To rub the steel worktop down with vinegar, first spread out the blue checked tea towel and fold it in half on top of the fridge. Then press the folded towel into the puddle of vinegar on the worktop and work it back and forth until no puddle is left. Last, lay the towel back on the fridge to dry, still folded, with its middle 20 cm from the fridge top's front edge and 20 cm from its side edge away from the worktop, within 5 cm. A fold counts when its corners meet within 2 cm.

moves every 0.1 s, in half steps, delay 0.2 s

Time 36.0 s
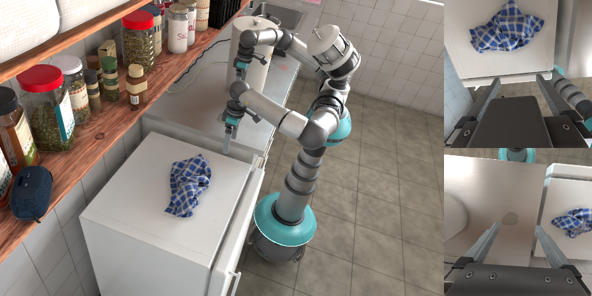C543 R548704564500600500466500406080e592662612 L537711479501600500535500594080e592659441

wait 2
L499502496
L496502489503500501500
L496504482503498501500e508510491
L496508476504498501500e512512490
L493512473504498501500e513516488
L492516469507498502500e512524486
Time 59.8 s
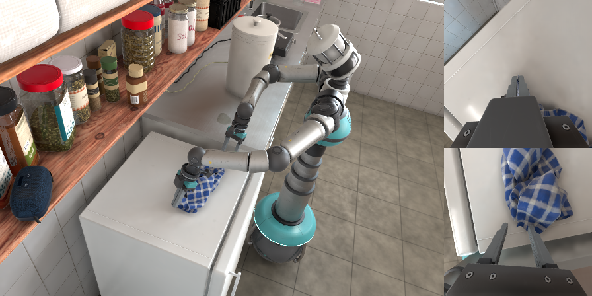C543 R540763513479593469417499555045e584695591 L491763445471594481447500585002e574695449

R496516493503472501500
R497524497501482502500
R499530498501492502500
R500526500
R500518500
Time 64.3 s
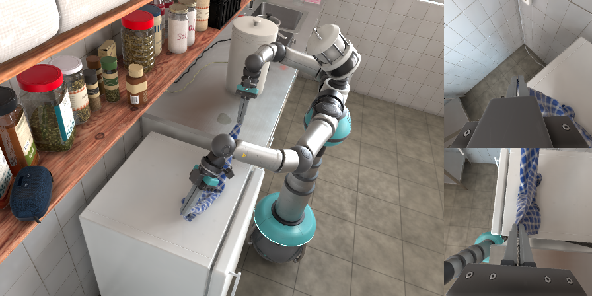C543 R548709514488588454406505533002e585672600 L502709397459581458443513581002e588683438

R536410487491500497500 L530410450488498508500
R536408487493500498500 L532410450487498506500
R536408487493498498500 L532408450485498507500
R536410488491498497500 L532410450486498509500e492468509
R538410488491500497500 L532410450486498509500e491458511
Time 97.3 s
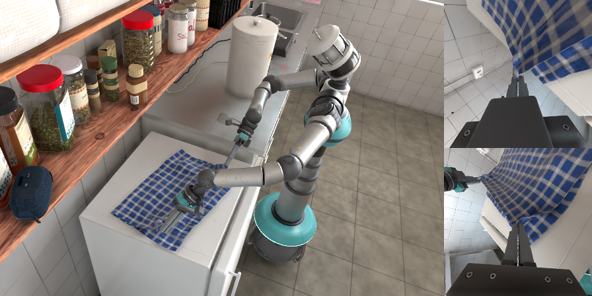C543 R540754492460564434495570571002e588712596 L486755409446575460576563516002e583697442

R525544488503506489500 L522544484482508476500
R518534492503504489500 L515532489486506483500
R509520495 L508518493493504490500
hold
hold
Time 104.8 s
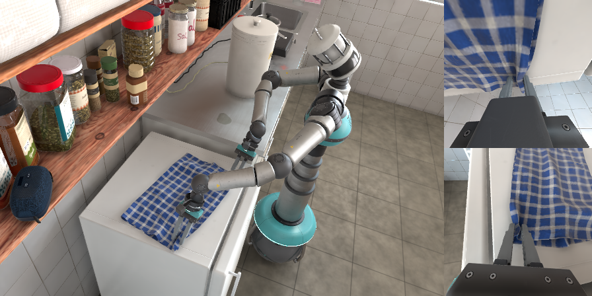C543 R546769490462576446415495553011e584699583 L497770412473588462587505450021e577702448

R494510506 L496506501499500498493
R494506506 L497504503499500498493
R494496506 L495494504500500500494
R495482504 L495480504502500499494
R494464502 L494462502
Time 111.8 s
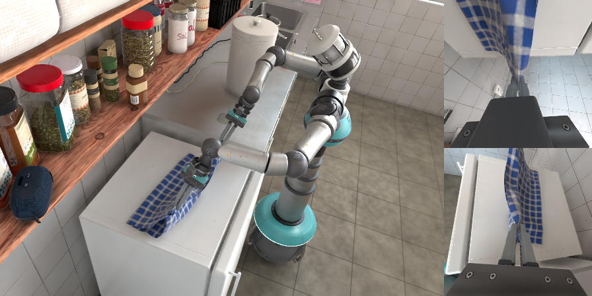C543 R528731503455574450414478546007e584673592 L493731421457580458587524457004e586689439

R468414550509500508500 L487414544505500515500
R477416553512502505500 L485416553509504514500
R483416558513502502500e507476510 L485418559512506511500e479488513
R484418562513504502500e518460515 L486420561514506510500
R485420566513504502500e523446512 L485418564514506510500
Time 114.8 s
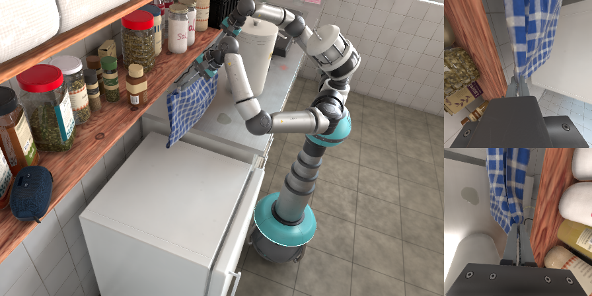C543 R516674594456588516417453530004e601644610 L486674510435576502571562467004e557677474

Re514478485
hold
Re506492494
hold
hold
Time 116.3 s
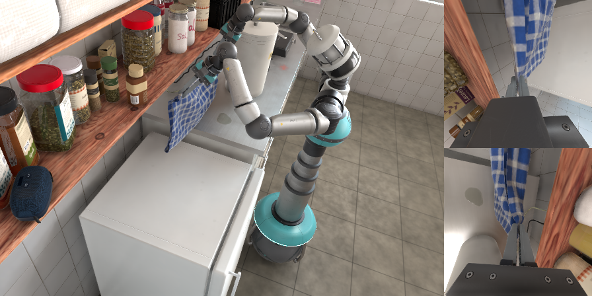C543 R518682593460590515415457531004e604639609 L488682509439580501575557467004e558680473

R547564483497498490500 L547564483501500483500e522520457
R558572479498500488500 L557572482502502480500e530516448
R564578477498500486500e506498513 L564578477502502479500e534518447
R566578477498500486500e511502520 L566580477502500479500e535522451
R567580479496500489500e507506521 L564580477502500479500
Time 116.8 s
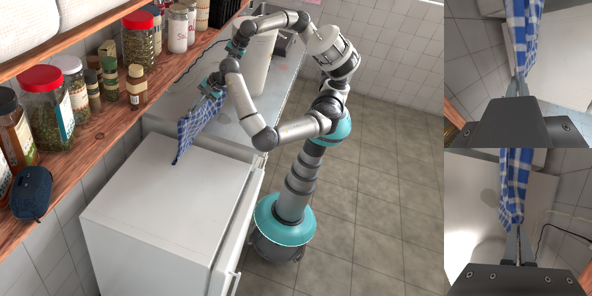C543 R530700589468594513412465531004e607640615 L500699505451587502582546467004e563685462

R563584480499500492500 L561582481502500480500
R558588479500500494500 L557588480501500483500
R553590481501500497500 L551590482502502487500
R542590487502500499500 L542590487503502489500
R530588488503500501500 L530588490501500491500
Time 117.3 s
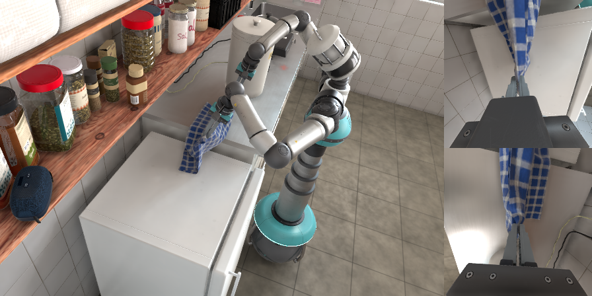C543 R546723583475596512409473532004e608641619 L516723499467594503589532467004e574690449

R504582499503500503500 L503582497502500493500
R478572509504500505500e465546496 L475572506
R453560517506500504500e463560503 L453560517503500497500
R442548521504500505500e466566505 L443550520504500499500
R449538518504500505500e476552504 L450542516
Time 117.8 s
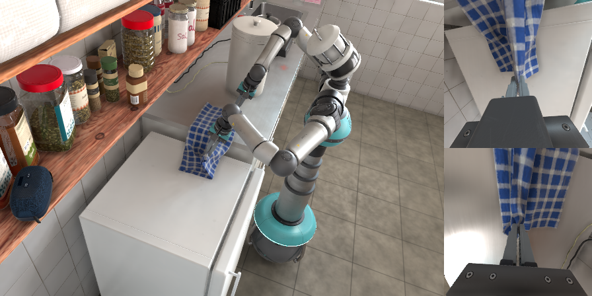C543 R548745583473595515410469531004e601649618 L518744498473596505591527467004e579694445

R464532513 L464536512
R479522507 L477526507
R487516504 L487520504
R495512504 L494510502500500500500
hold
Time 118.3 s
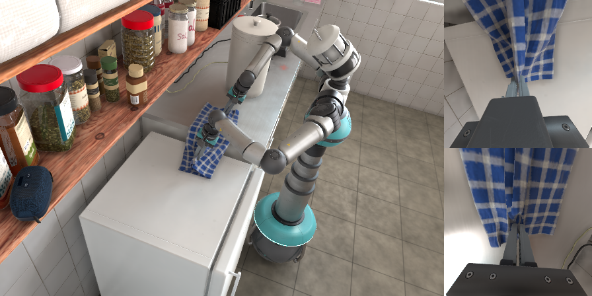C543 R538753586470594517411466531004e595661618 L507754502474596506591527468004e573701452

hold
hold
L500500500
hold
hold
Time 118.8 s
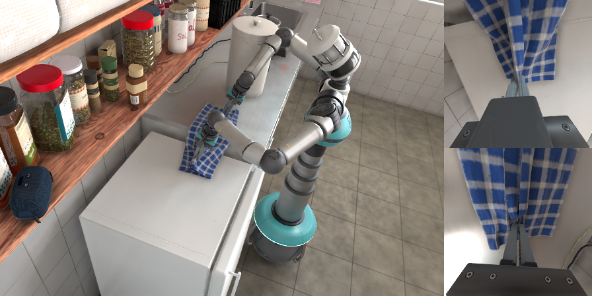C543 R537753586470594517411466531004e595662618 L507755502474596506591527467004e572701453

hold
hold
hold
hold
R496506489506502498500 L494500487
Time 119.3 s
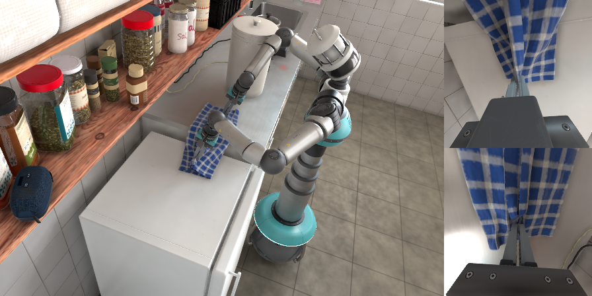C543 R537753586470594517411466531004e595662618 L507755502474596506591527467004e572701453

R489506472514502498500 L488500470
R481508447522502495500 L483502447
R478508431528504495500 L479502433498498501500
R486510437526504496500 L482500443
R496512461520502496500e480534437 L490500468497500499500
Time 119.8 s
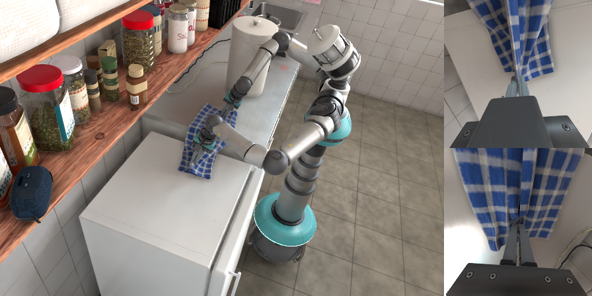C543 R534754579473592529411464528004e590663608 L505755494474596506591527468004e574700451

R514512506511502496500e494520494 L509500514
R529514543 L525500553
R540514573 L534500573499500498500
R544514585 L536500579
R539514569 L528500560
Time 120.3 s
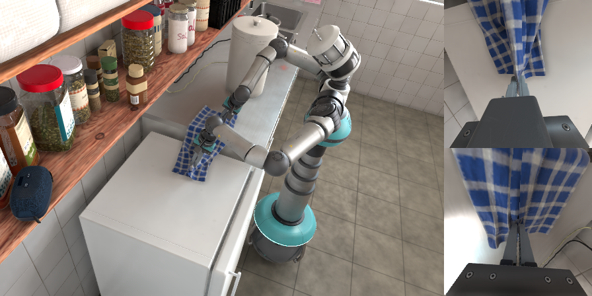C543 R535753578474587541411461525004e586666597 L507755495474597505591526467004e575700450

R532514542 L523500533501502497500
R517514495 L510500484499500498500
R504514453 L497500444
R498514421 L490500423
R499514418 L491502425
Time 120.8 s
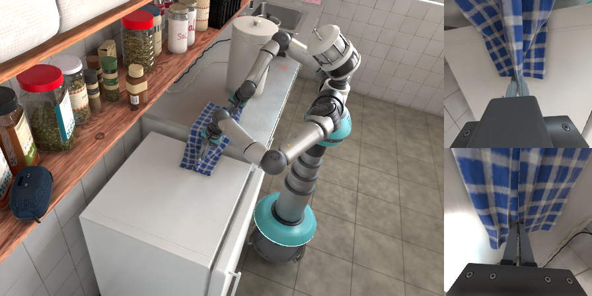C543 R541753587475587543411461526004e590663607 L512755502475597504591525467004e573701452

R509514455 L503502463499500498500
R525514500 L518500509
R540514540 L532500547
R551514568e520480555 L540500567
R551514580 L543500576499502498500
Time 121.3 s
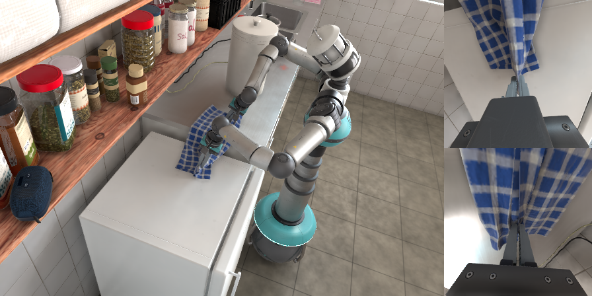C543 R543753577474587542411461525004e587664599 L514755494476597504592524468004e578698446

R550514577e525494564 L541500569
R541514542e514510544 L529500533
R528514502e499516511 L517500493
R514514458503500495500e481522473 L503500451
R508514426e472520446 L495500426499500498500
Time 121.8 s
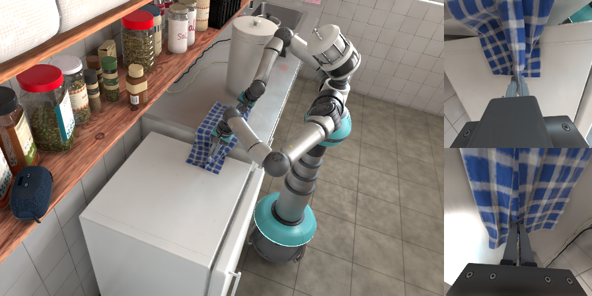C543 R552753591473587541412461526004e593660614 L524755507477597504591523467004e575701450

R503514417 L494500422
R506514433 L500502441
R522514476 L517500486
R538514521 L533500529
R554514556 L542500558
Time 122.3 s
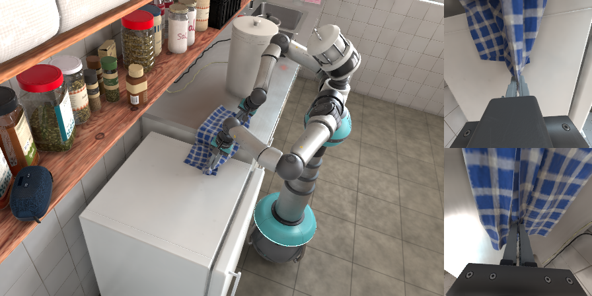C543 R553753576475586543411461525004e588663603 L524755492477597504592522467004e584695441

R557512574 L546500571499500498500
R552512571 L542500566501500497500
R545512561 L534500554501502497500
R530512541 L520500531
hold
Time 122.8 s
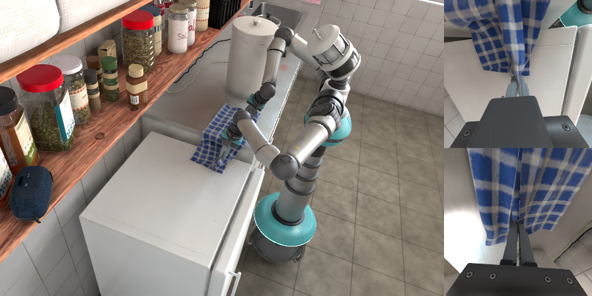C543 R564753589474587541411461525004e594660615 L535755506478598504592522467004e581698444

hold
hold
hold
hold
R502500508499500496500 L494488500
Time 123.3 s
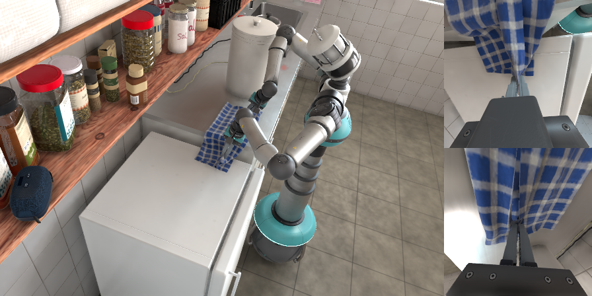C543 R566753592474587541411462525004e596659618 L537755509479598504592522466004e579699446

R496484506497500497500 L489472497499500503500
R484456501493500498500e523468512 L480448496496498508500
R473428494489500497500 L472426492494498508500
R465410490486498496500 L465412490492498509500
R462404491486498496500 L461404489491498511500
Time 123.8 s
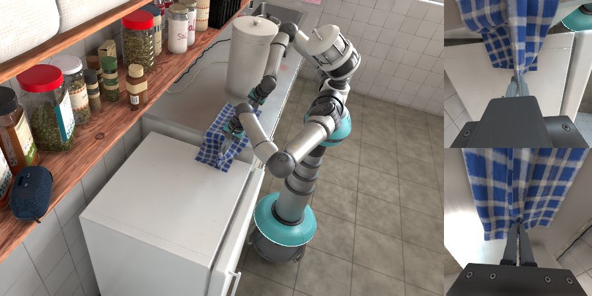C543 R564747592476589538411464527004e599656620 L534747508475597502591524466004e578698446

R460400492487498498500 L460400488491498511500e471472522
R461400489485498499500 L460400486491498511500e473468521
R460400488485498500500 L458400486492498513500e475460521
R457402484487498504500 L457402484490500516500e481450514
R456404480488498508500e507486496 L458404480490500520500e492442509
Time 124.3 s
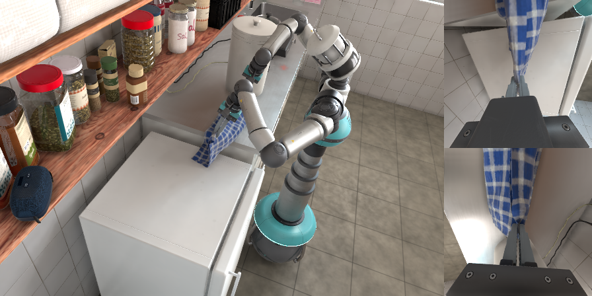C543 R553720590477594525409470530004e608647625 L523720505465594495589531466004e571692452

R455402479489496512500e507476483 L457404478491498524500e499442504
R457408478491496511500 L457404476491498524500e498456507
R454404475490498514500 L456402474491500524500e499458509
R454408473488498514500 L455408472491500524500e501460508
R456418468488498514500 L456416468490498522500
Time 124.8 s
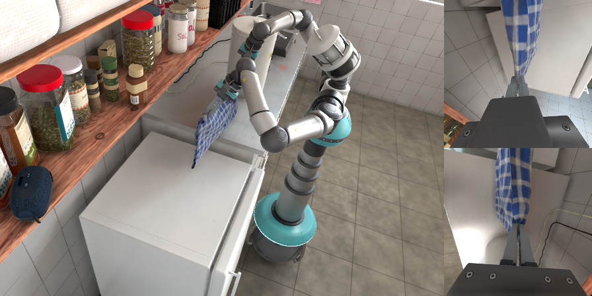C543 R541694584469594514411466531004e611641622 L511694499448584487582544463004e569678455

R456438453483498514500 L454436454492498520500
R453458437478500516500 L452458436493498517500
R452482421471500515500 L453482418492498515500
R450496411469500516500 L454496410492498513500
R451504406468502517500 L452504404491498511500
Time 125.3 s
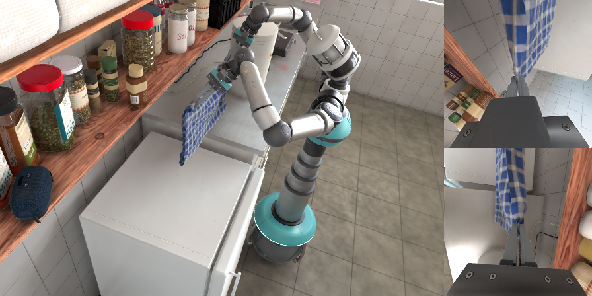C543 R529676572456590498416460537004e608639614 L498677487434573480573555461004e570672455

R453506406466502517500 L452506404492498509500
R453508406465502515500 L453508406493498511500
R450510411465502515500e473522475 L452510410491498511500
R448518416465502515500 L450518415491498511500
R447526425465502515500 L448526424492498513500
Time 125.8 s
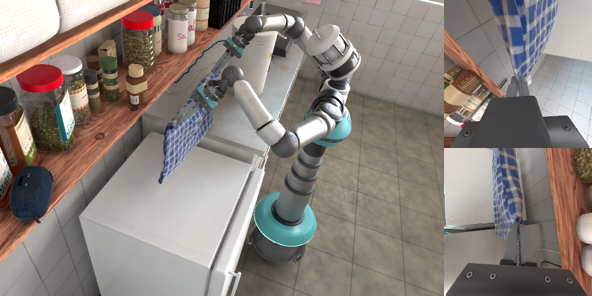C543 R516678546444578472422462550004e600644607 L485678461428565474569559458004e576676448

R445536434466502513500 L447536433492498513500
R444544438466504513500 L445542440492500513500
R442546443464504513500 L442542443492500513500
R442540449464504513500 L443538447492498513500
R442534456464504513500 L444532455492498515500
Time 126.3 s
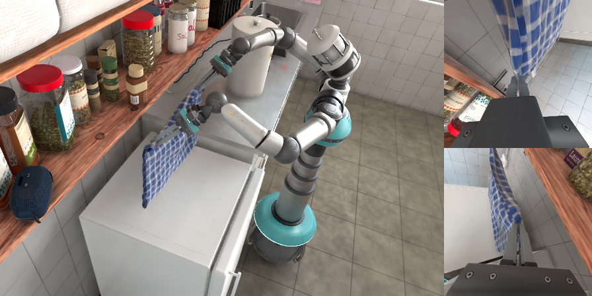C543 R501687527434558452428471563004e591655601 L470687442422554469562563454004e578680446

R442526462467504515500 L444524461492500515500
R443518466467502515500 L443518466494500514500
R444512470466502513500 L445514471494500514500
R451510478472504511500 L453510479495500512500
R463508482478504509500 L465508482497500509500
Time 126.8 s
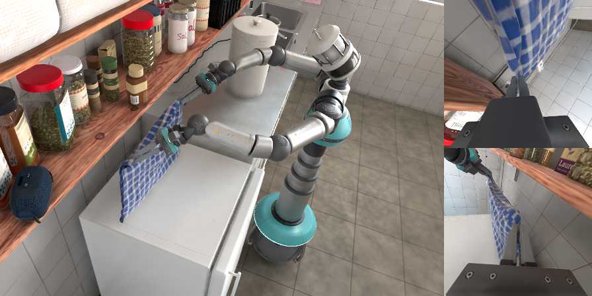C543 R485694516428532438432484571004e584674593 L455694431416542465554567450004e572684451

R480504492487502506500 L480504490497500505500
hold
R499500503
R500500500
hold
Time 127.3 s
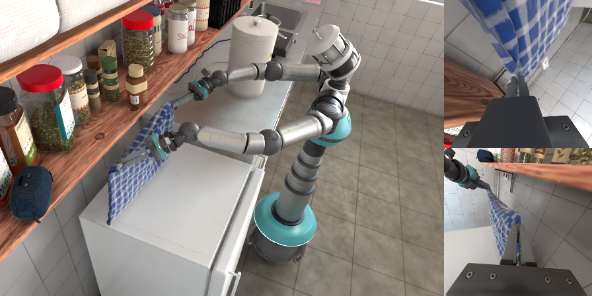C543 R479696513425519436434490574004e583687584 L448696428414536464551569448004e566684458

hold
hold
hold
hold
hold
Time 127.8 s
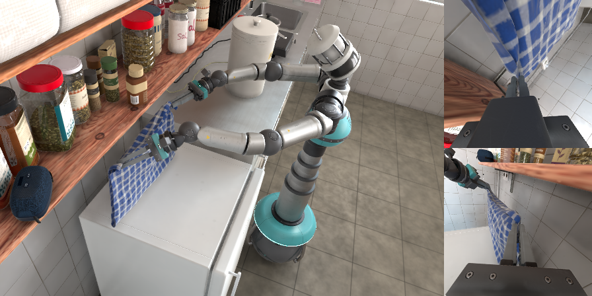C543 R478696513425519436434490574004e583687583 L448696428414536464551569448004e566684458

hold
hold
hold
hold
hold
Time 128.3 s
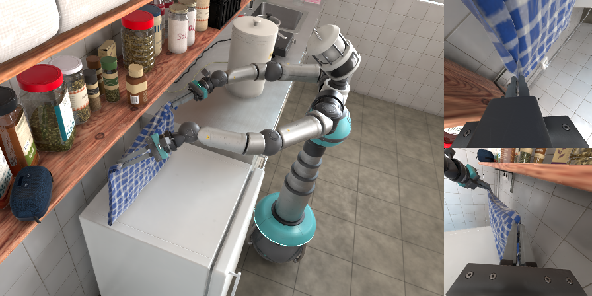C543 R478696513425519436434490574004e583687583 L448696428414536464551569448004e566684458

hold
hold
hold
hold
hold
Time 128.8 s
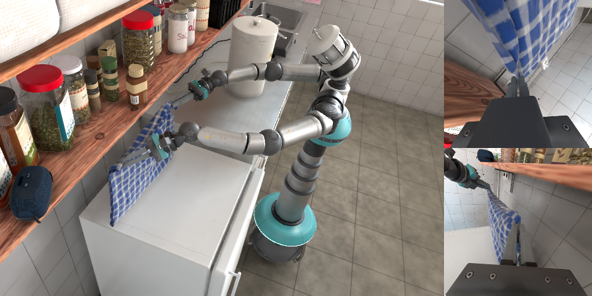C543 R478696513425519436434490574004e583687583 L448696428414536464551569448004e566684458

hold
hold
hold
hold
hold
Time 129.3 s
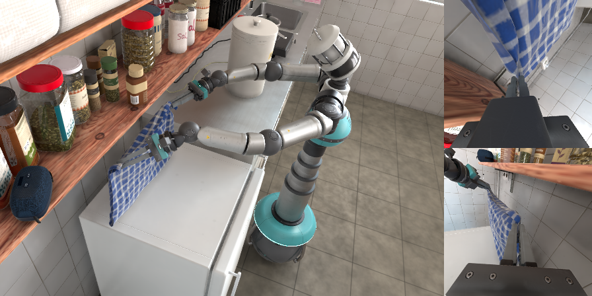C543 R478696513425519436434490574004e583687583 L448696428414536464551569448004e566684458

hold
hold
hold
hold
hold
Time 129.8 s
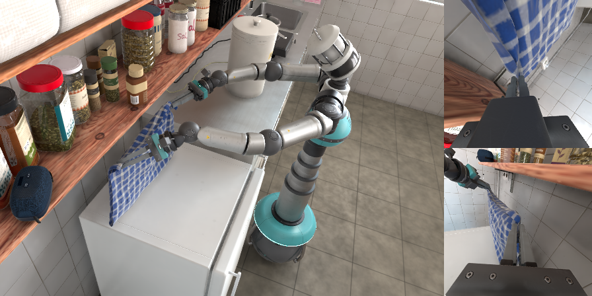C543 R478696513425519436434490574004e583687583 L448696428414536464551569448004e566684458

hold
R500504500 L500504500
R500512500 L502512499
R502522499503500501500 L502522499
R504530499 L504530499501500497500
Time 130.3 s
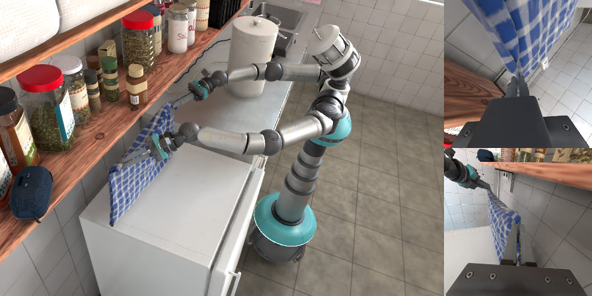C543 R479696513425519436434490574004e583688583 L448696428414536464551569448004e566685458

R515538495506498500500 L517540493502498493500
R530544488510494497500 L532546488501498489500
R550548480514492491500 L551548482501498483500
R567552474517490486500 L565552475503496478500
R576556476519488481500e504442520 L575554472504494473500
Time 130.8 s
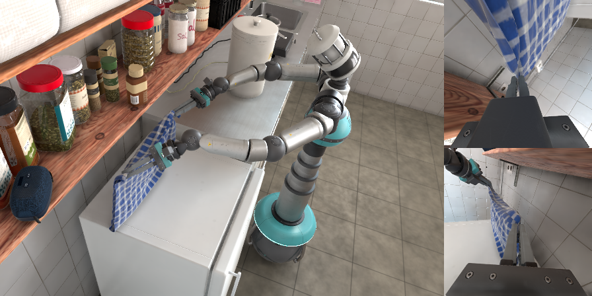C543 R483706511427524435432486572004e583689587 L453706426417542464555566449004e569688454

R582560474520488479500e502480518 L581556470504494472500
R583560471521488481500e500496513 L581558470504496472500
R581562470518488484500 L577560471504496472500
R575566472516486484500 L572566471505494469500
R571572473514484485500 L569572472504494467500
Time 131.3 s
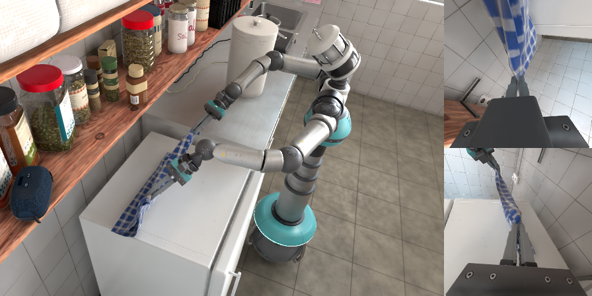C543 R504722503440546435422485561004e583679592 L474722418432562461572552454004e581688442

R569576472513484488500 L565576473507494468500
R569576472511484488500 L567576472507494468500
R569578472510484486500 L565576473507496468500
R567576472511484488500e498522475 L565576475505496469500
R562572476511486488500 L562574476505494469500
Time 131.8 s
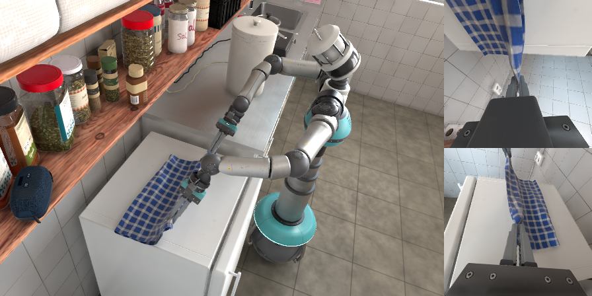C543 R523742495456561434413488547004e583683590 L492742410455581462587530460004e587688439

R558566477509488489500 L556568478505494471500
R549558482505490490500 L547558483505496477500
R541550485501492491500 L539550485505498482500
R534542489499494492500e504546501 L534544487505498484500
R530538490498496492500e505546503 L529540491504498486500
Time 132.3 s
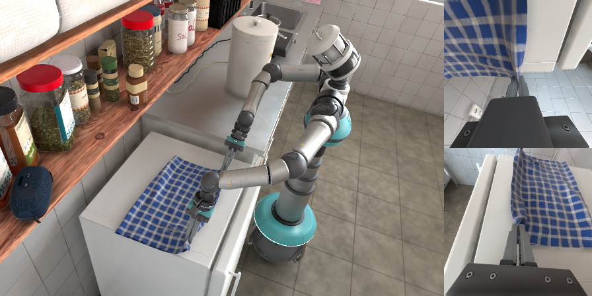C543 R537760489470569434407494537004e583690584 L507760404478591464593509465004e585691440

R523530493496498495500 L523532493503498489500
R519524494498498494500 L518526492503498491500
R511514496 L510514497
L502504499
hold
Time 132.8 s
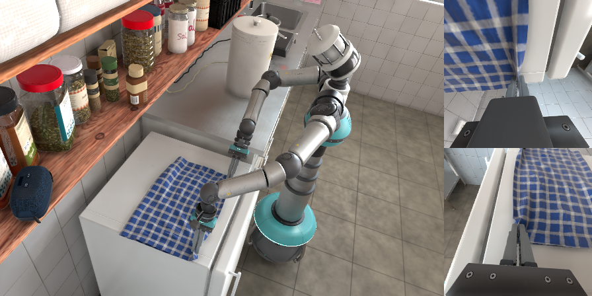C543 R544768487476570432406500534004e584699584 L514769402489594468594500467004e582694442

hold
hold
R506502498500500500512 L506500498500500500512
R511500496500500500526 L510498497500500500526
R515496495 L513494496
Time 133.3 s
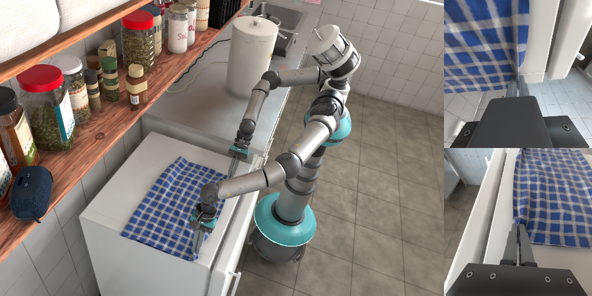C543 R544768487476569432406500534004e584699584 L514769402489594468594500467004e582695442

R513488496500500500529e500500506 L513490496500500500527
R511474496 L511474496
R510458497 L510458497
R511446496 L513446494
R517440495 L517442495
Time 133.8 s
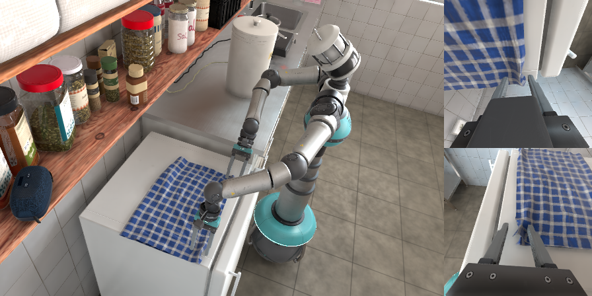C543 R548764485476569432406500534044e584698585 L517765401489594467594500467044e586692439

R520440491 L521440493
R518444492 L519442494
R515456495 L515456495
R510468497 L509470495
R506484498 L505486496
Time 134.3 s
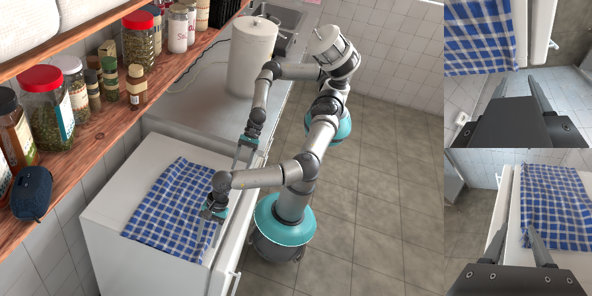C543 R552749484476570432406500534044e583689587 L522749399488594467594500467044e593686435

L502496499
hold
hold
R502502499 L502502499501500504500
R504504499 L503506497505502509500
